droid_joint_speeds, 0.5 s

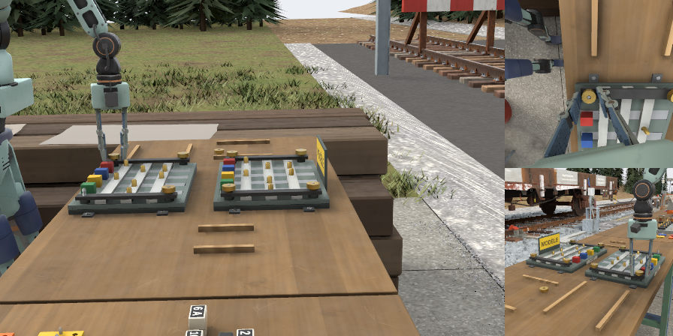R joints 43 37 22 122 -31 27 -101, 397 -166 61, -1 -1 -100, 97 25 -1, 37. Torso joints 440. Base. Camera 742 -1950 439, 1 97 -24, 100 -2 -2

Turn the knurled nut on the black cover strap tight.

[0.13, 0.03, 0.16, 0.01, -0.22, 0.05, -0.55, 0.86, 0.000, 0.000, 0.000, 0.000]
